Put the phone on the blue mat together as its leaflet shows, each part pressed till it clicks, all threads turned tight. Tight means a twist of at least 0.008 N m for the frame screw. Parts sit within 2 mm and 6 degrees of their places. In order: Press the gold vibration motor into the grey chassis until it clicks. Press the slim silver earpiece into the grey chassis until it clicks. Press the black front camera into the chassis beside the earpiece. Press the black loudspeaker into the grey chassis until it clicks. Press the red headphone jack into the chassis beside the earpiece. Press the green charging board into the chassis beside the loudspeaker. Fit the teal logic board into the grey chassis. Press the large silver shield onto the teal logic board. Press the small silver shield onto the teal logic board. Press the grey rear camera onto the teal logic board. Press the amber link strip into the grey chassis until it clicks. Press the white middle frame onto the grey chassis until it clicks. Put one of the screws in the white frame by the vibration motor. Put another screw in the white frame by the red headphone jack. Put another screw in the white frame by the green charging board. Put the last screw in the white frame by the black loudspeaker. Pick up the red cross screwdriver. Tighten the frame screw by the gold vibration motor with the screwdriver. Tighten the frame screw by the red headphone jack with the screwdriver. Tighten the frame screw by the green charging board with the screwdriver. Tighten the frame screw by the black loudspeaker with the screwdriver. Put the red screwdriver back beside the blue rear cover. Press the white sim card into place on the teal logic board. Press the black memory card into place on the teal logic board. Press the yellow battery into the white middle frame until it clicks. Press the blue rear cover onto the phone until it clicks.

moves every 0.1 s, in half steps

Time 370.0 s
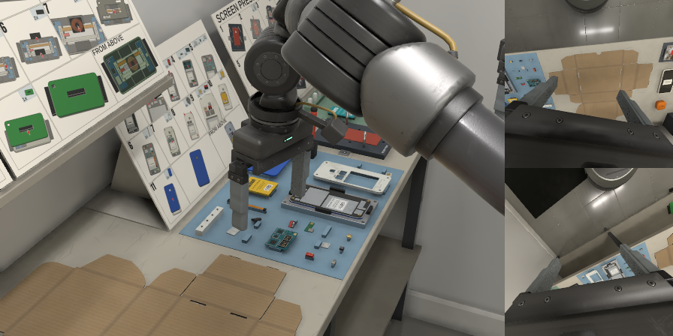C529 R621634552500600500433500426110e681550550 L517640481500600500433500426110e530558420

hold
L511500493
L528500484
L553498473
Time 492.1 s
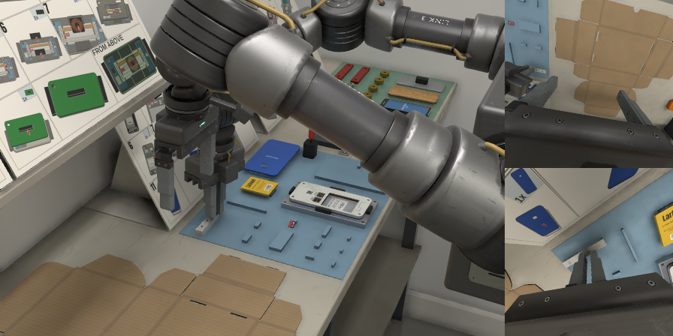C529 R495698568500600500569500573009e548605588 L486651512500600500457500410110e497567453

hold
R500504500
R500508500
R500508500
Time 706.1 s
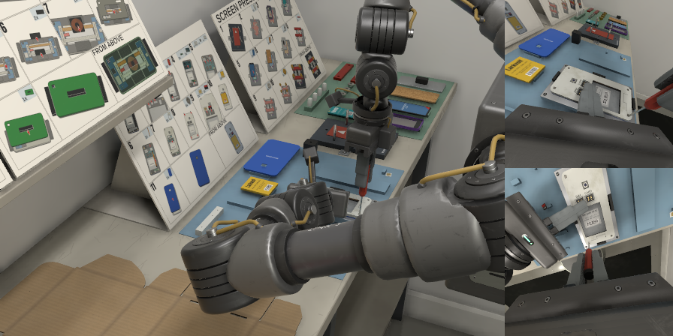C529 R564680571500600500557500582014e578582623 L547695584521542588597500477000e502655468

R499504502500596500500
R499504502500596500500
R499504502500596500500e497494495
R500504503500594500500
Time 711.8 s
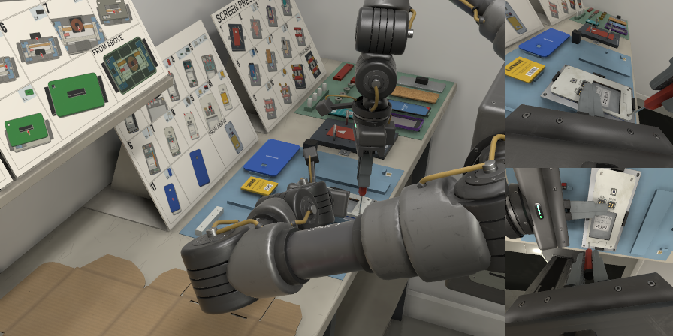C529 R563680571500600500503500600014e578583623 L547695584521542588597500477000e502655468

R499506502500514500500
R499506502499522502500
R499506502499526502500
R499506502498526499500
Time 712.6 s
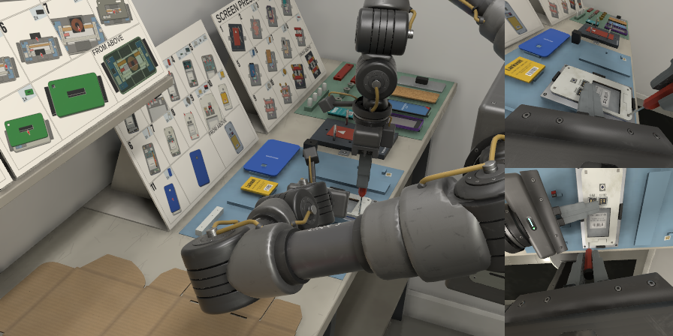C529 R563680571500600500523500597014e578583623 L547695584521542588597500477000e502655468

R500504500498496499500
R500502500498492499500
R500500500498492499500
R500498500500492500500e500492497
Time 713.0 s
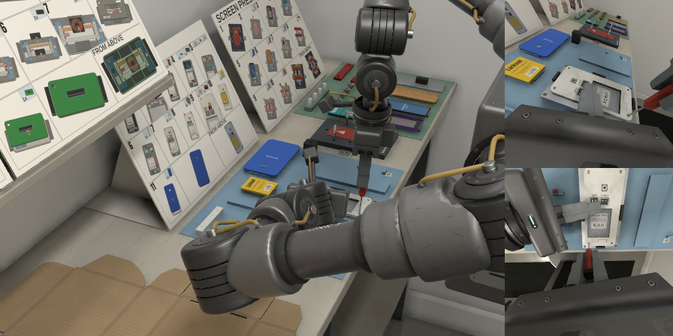C529 R563680571500600500520500598014e578583623 L547695584521542588597500477000e502655468

R500496500500494500500e501490498
R500494500e503492500
R499492502e504494501
R499492502e504492501
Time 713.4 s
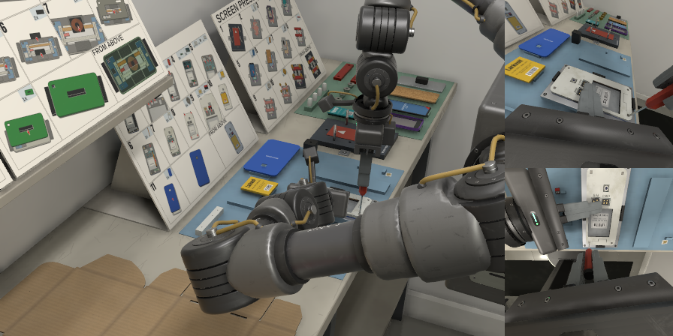C529 R564679571500600500517500599014e578581623 L547695584521542588597500477000e502655468

Re501494498
hold
R499500502
hold
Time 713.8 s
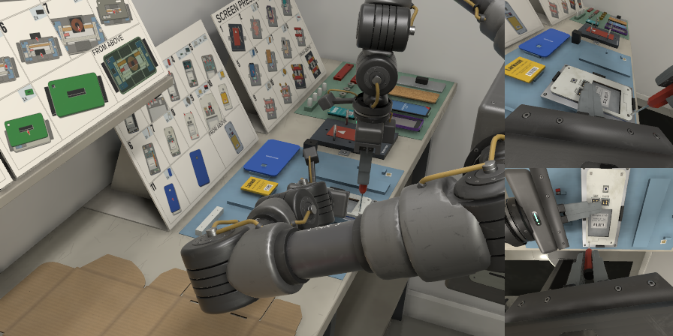C529 R563679571500600500517500599014e579581623 L547695584521542588597500477000e502655468

hold
hold
R506492518 L498496496
R514482540 L497478485497500500510
R512474574500504500500 L494454457497500500508
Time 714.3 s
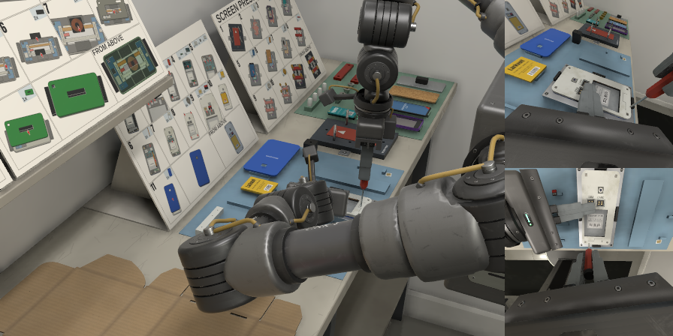C529 R565677575500600500517500599014e583580626 L547693583521543588597500477000e501654467

R502472602500508500500 L495444424497500500515
R480480618500514500500e601504554 L490444399500500500500
R459492622500518500500e572512536 L489452387500500500518
R447498625500520500500e546514522 L486454382
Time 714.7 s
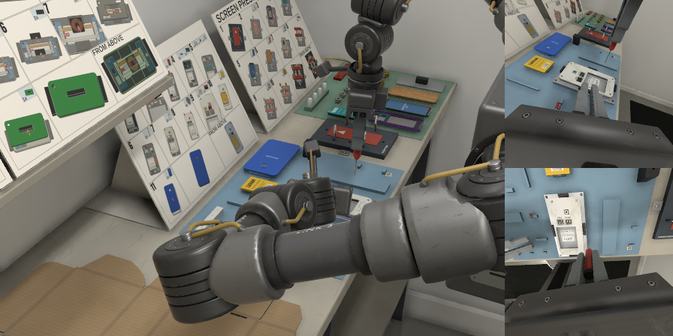C529 R561673598500600499526501597014e603581637 L545682564520544588597500477006e493647451

R446500626503520500500 L487454383500500500526
R447500627503520500500 L490454383
R448500623503518503500 L492456387501502498532e489456387
R453500614503518503500 L491460397
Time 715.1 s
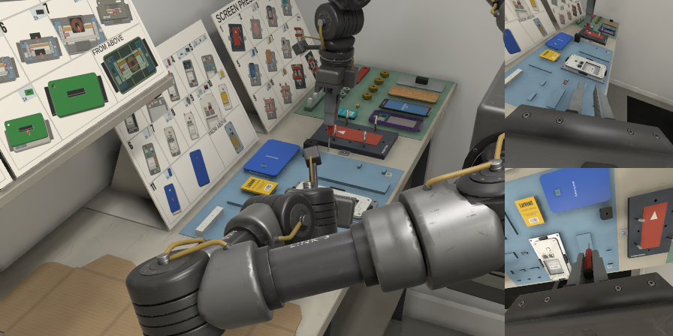C529 R551673624500600499539501592014e606583639 L543673541520544588597500477026e489639429

R458502598502516501500 L493466414500500500514
R470510566503510500500 L495476439
R482518534 L496484463
R491514514502502501500 L498492483
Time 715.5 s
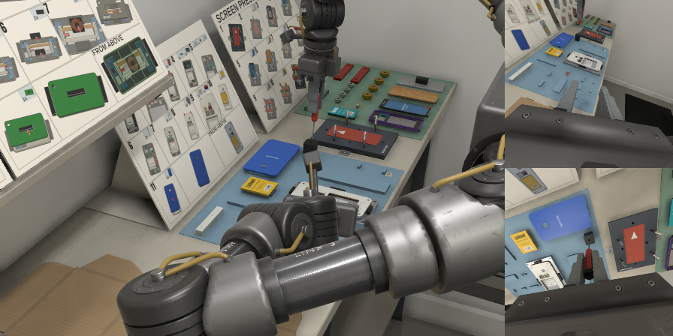C529 R545675638500600499546500589014e603586639 L542668527520544588597501477040e490634415

L499498494
L501500498
hold
hold
hold
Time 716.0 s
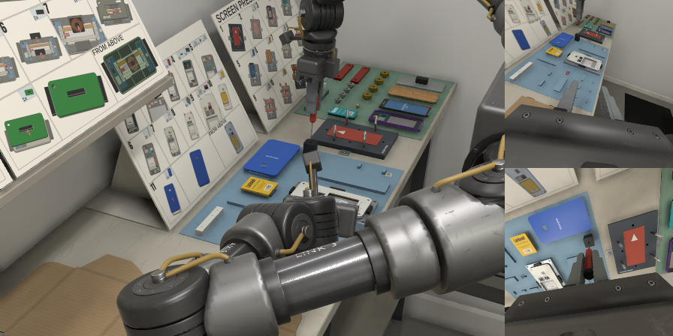C529 R544675639500600499546501589014e603586639 L542667526520544588597500477040e490633414

hold
R501500498
R503500497
hold
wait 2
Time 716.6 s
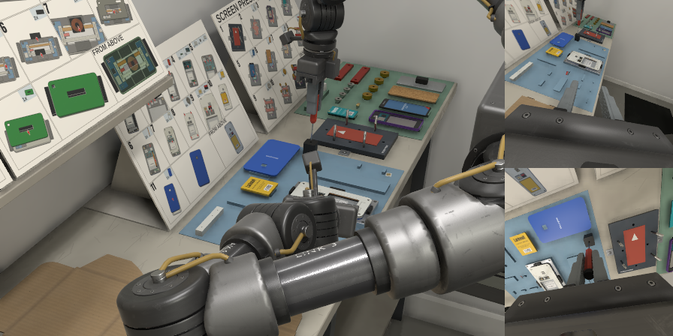C529 R544675638500600499546501589014e603586639 L542667526520544588597500477040e490633414

R499504502
R499508502
R500510500
R500508500
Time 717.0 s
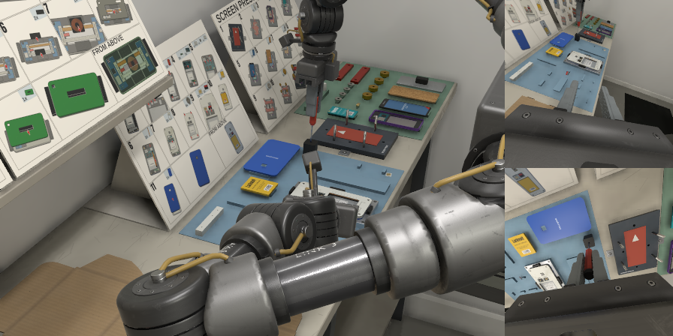C529 R544677638500600499546501589014e602587639 L542667527520544588597500477040e490633414

R500506500
R500506500
hold
hold
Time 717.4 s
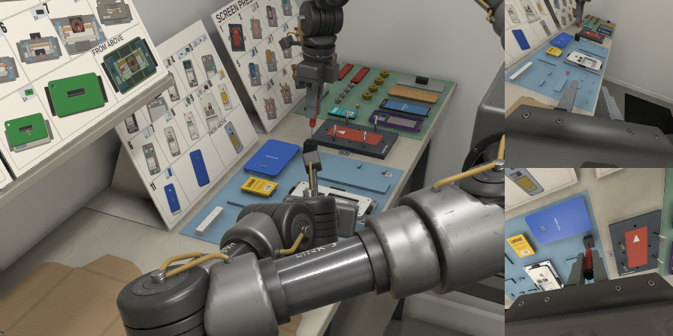C529 R544678639500600499546501589014e602588639 L542667527520544588597500477040e490633414

hold
R500514500
R500530500
R500538500
R500532500500500500516
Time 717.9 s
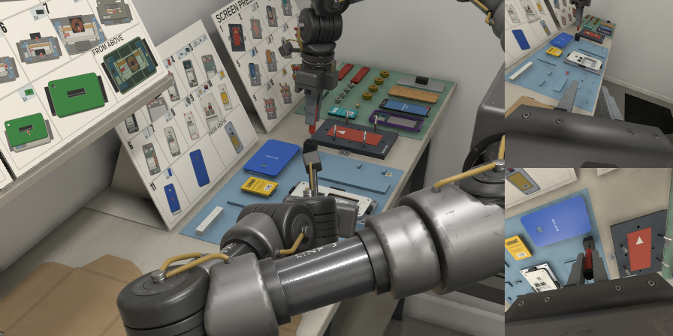C529 R544683639500600499546501589014e601591639 L542667526520544588597500477040e490633414

R501518498
R501506498
hold
hold
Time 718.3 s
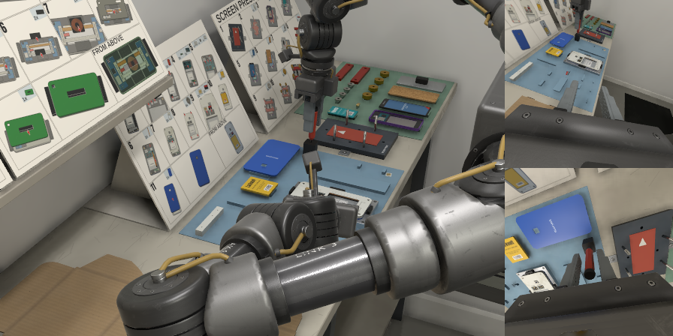C529 R544685638500600499546501589030e601592640 L542667526520544588597500477040e490633414

hold
hold
hold
R515500491e509492502
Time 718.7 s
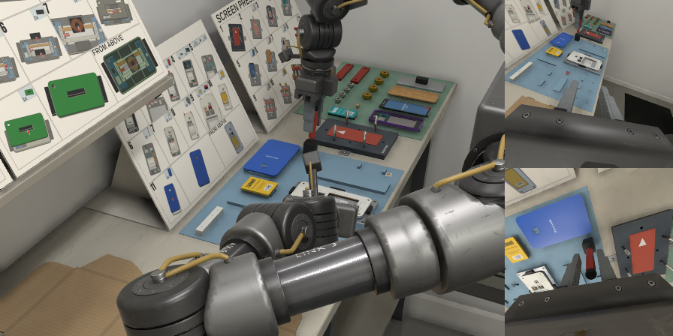C529 R544685638500600499546501589030e601592640 L542667527520544588597500477040e490633414

R532500483500498500497
R558502473500486500500
R575504466500470500500
R574506470500446500495
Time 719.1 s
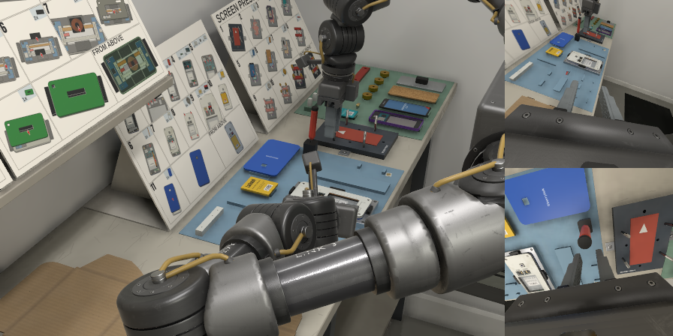C529 R557686633499600500533500594022e610591642 L542667527520544588597500477040e490633414

R562508478500426497491
R555512483500416497500e544514513
R554512485500414497495
R555512486500412500500
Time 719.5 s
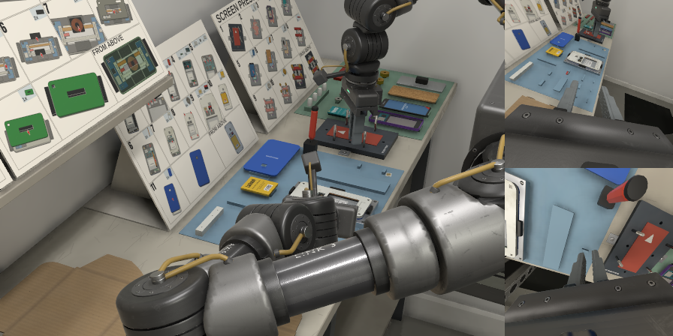C529 R568688629501600500474500597013e620593645 L542667526520544588597500477040e490633414

R555510486500412500496
R557510484498414499500
R555510486500414497500
R553512486501414498500
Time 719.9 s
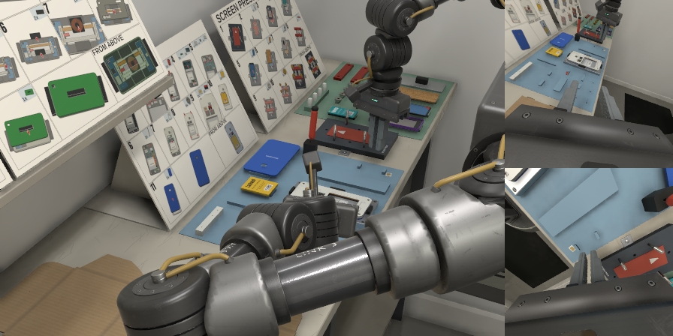C529 R580690626501600501422500563008e629596647 L542667526520544588597500477040e490633414

R551514485500418500492e542510503
R543528489500432500500e533520504
R530540491500452500500e522534505
R514540496500476500500
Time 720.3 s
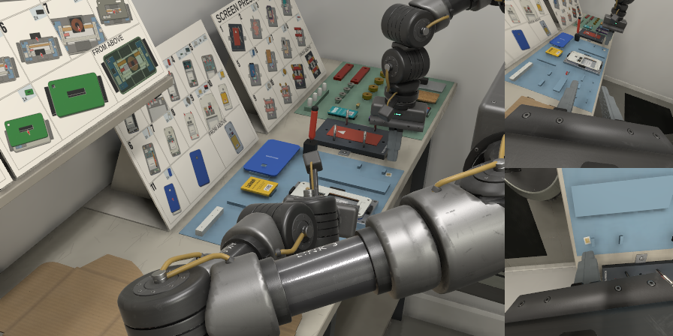C529 R588696624500600501403500524000e636600647 L542667526520544588597501477040e490633414

R506532499
R500516500
R501506498
R500500500500500500500
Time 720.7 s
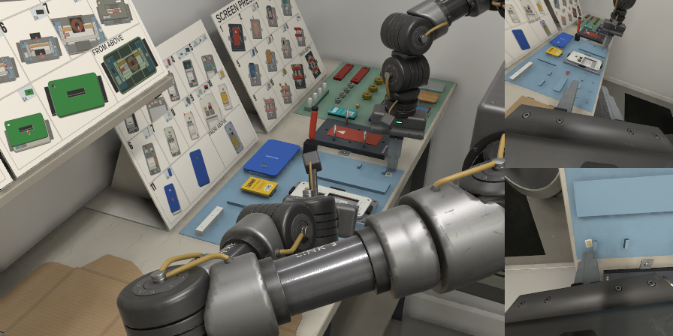C529 R588700624500600501403500524000e636603648 L542667526520544588597500477040e490633414

hold
hold
hold
R498496496500512500500
R498494493500528500500
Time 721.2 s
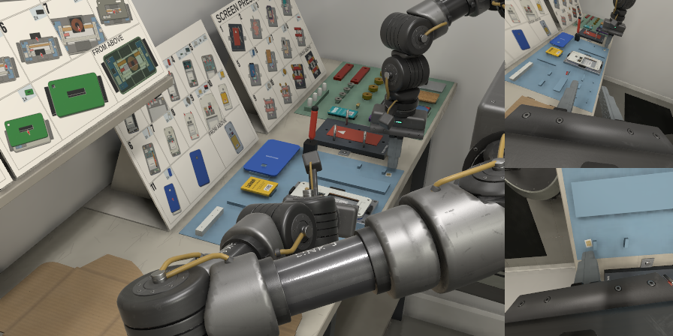C529 R588699624501600501404500529000e635603648 L542667527520544588597500477040e490633414

R496496489500552500500
R496500483498572499500
R495500481498586499500
R494500479498592499500e484498500
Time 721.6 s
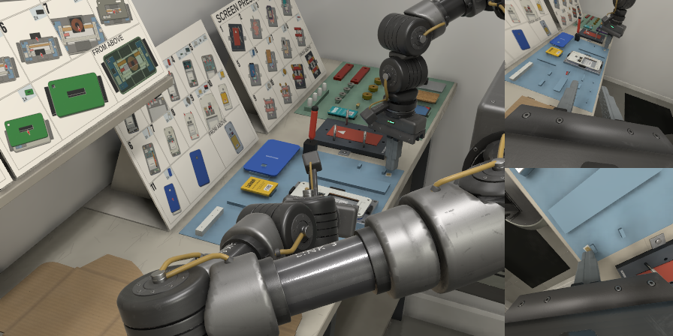C529 R587699621501600500432501573000e633603648 L542667527520544588597500477040e490633414

R494500479498596499500e484492500
R494500479499596502500
R494500479499592502500
R495500481499584502500
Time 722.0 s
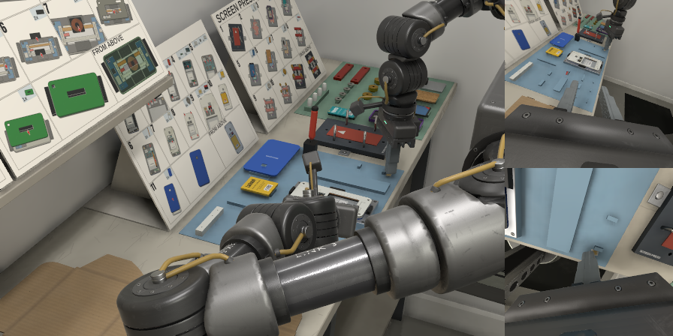C529 R585699616500600499492502600000e630603648 L542667526520544588597500477040e490633414

R496498486499570502500
R496500489500552500500
R498504493500530500500
R500508497
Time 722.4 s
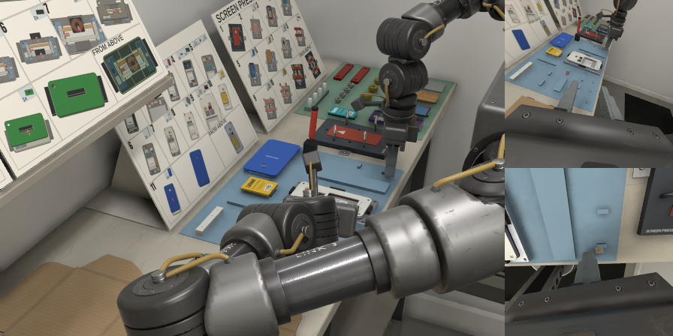C529 R585700614499600498523502597000e629603648 L542667526520544588597500477040e490633414

R500508500
R502508501
R500508500
R500508500
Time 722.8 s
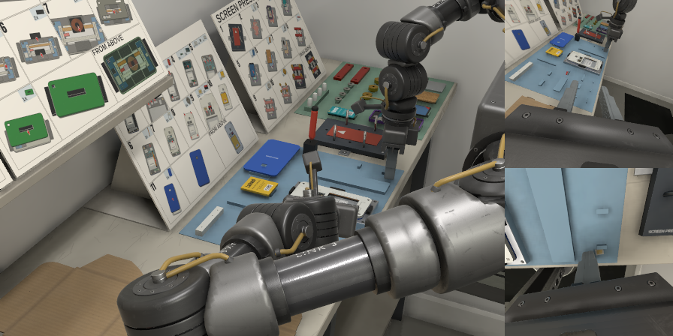C529 R585701615499600498523502597000e629604648 L542667527520544588597500477040e490633414

R500508500
R500508500e506514502
hold
hold
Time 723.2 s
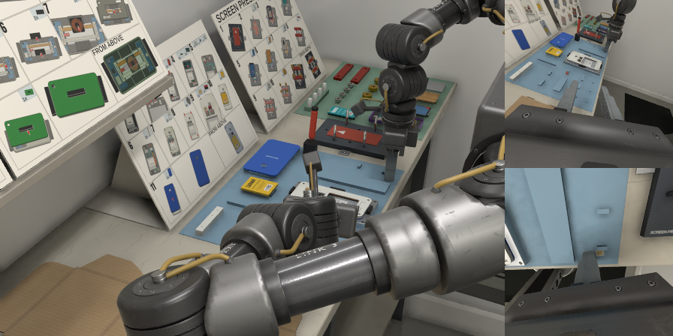C529 R585702615499600498523502597000e629606648 L542667526520544588597500477040e490633414

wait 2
R500502500
hold
R502500501
R500500503500502500500
R501500506500506500500
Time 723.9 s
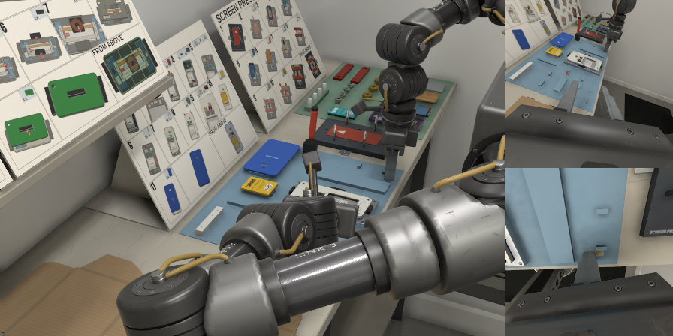C529 R585702615500600498524502597000e629606648 L542667526520544588597500477040e490633414

R501500506500512500500
R499500504500518500500
R499500504500522500500
R498500506500518500500
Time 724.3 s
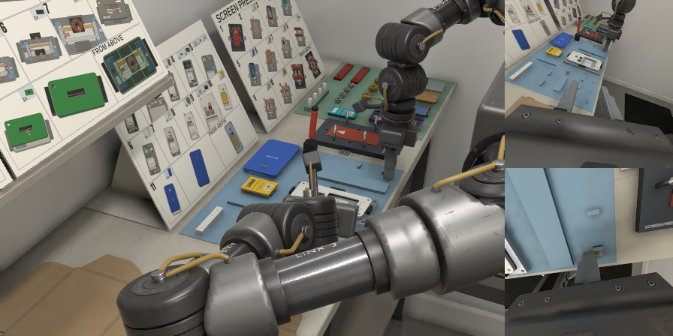C529 R585702616499600498536502593000e630607648 L542667526520544588597500477040e490633414

R499500504500512500500
R500500503
R502500504
R503500505
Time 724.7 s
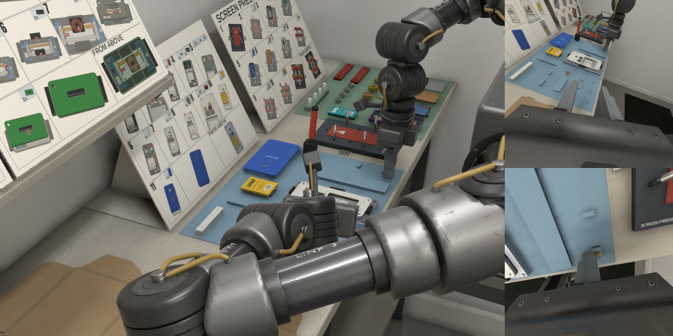C529 R585702617499600498540502592000e631607648 L542667526520544588597500477040e490633414

R502500504
R502500504
R502500504
R502500504
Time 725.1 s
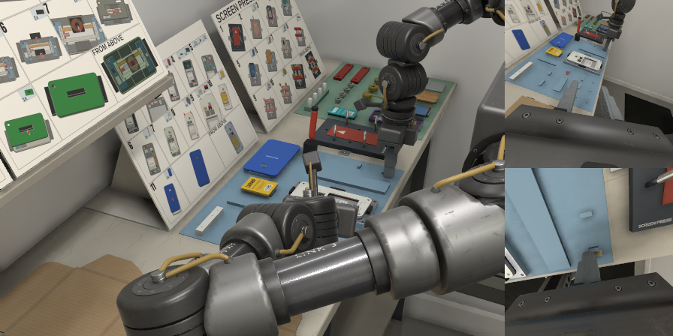C529 R585702618499600498539502592000e632607648 L542667526520544588597500477040e490633414

R503500505
R504500508
hold
R504500511
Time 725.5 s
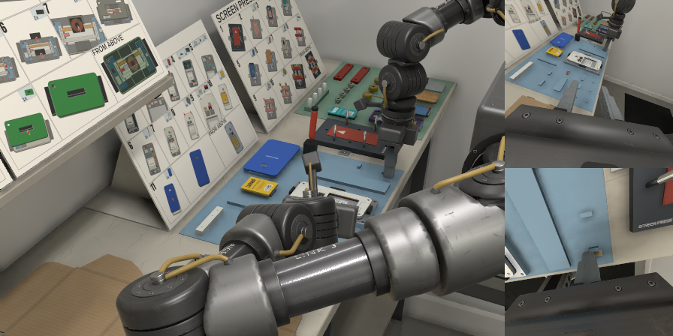C529 R585702618499600498539503592000e633607648 L542667526520544588597500477040e490633414

R505500512
R506500515
R507500516503502500500
R508500519
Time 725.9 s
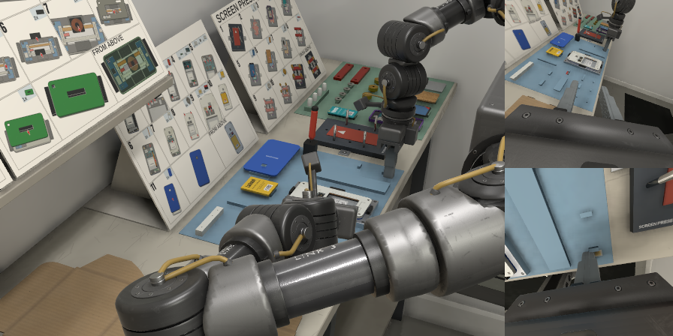C529 R585702618499600497539504592000e633607648 L542667526520544588597500477040e490633414

R509502520
hold
R509502523
R511502525
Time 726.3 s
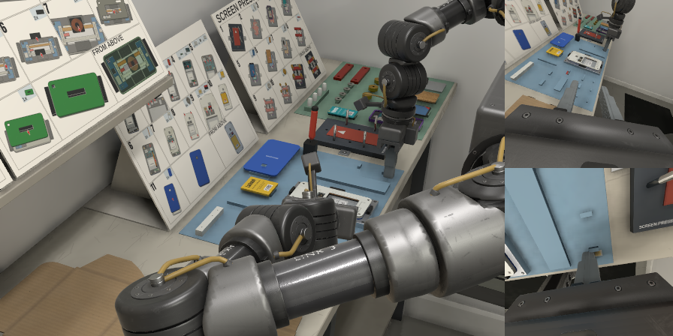C529 R585702618499600496539504592000e634607648 L541667526520543588597500477040e490633414

R511502527
R513502529
R513502531
R515502533
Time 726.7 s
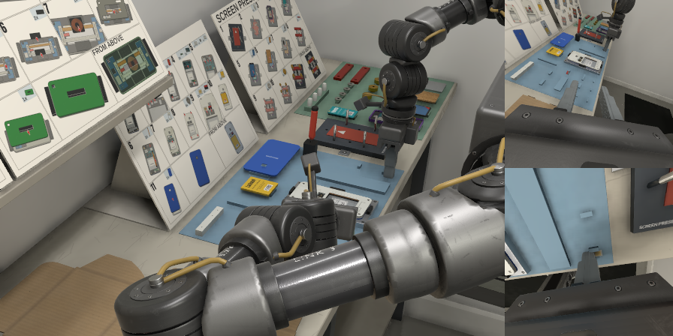C529 R585702618498600495538505592000e635608648 L541667525520543588597500477040e490633414

R515502535
hold
R516502537
hold
hold
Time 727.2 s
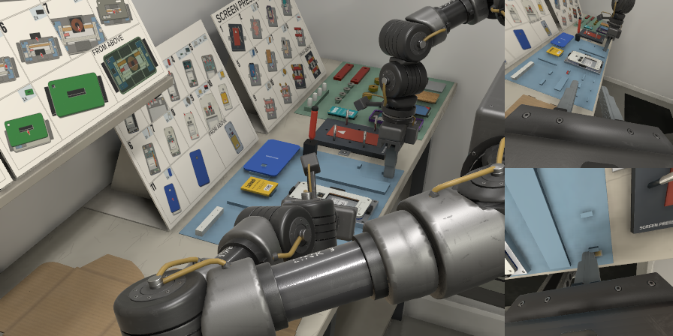C529 R585702618498600494538506592000e636608648 L541667525520543588597500477040e490633413

hold
hold
R515500535
R516498534
R515496533
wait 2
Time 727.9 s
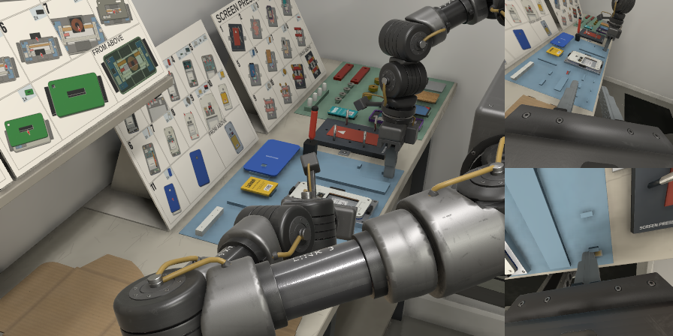C529 R585702618498600494538506592000e636608648 L541667526520543588597500477040e490633414

R516488534
R516482534
R503502505499500502510
R505502504499500502505
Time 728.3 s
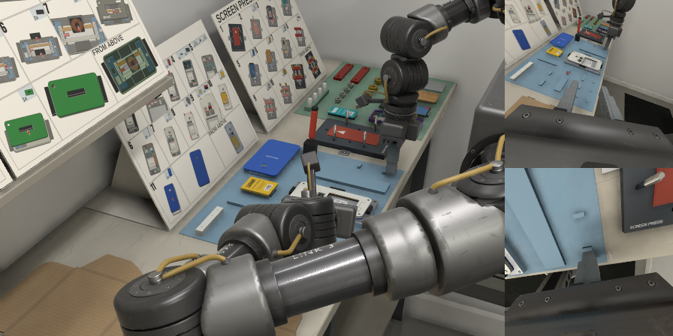C529 R587701621499600495539505592000e637607648 L542667527521544588597500477040e490633414

hold
R486514473494496501500
L494502495
L497500497
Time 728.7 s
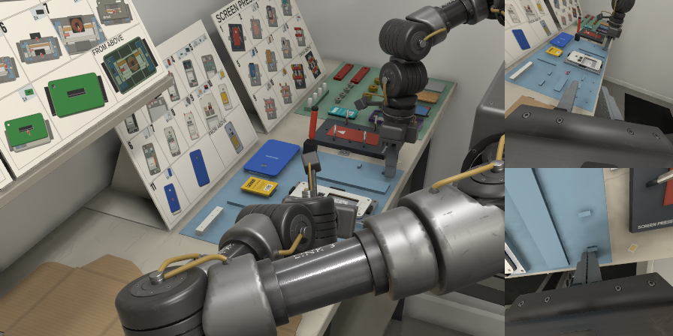C529 R585702618499600493538507592000e636608648 L541668526520544588597500477040e490633414

hold
hold
hold
R502502501 L500500500
